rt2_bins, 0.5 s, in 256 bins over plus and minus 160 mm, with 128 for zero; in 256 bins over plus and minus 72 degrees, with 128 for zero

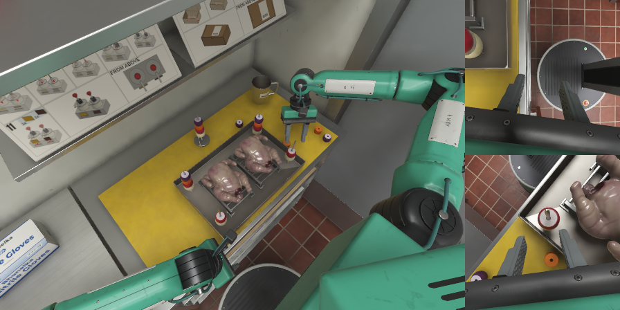R 422 -441 132, -32 28 -90, 66 75 0, 47. L 300 6 91, -7 -43 -90, -98 17 0, 49. Base. Camera 212 73 856, 38 -36 -86, -69 -72 0

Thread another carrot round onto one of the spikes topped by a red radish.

0 132 39 99 128 128 128 147 128 128 128 128 128 128 141 128 128 128
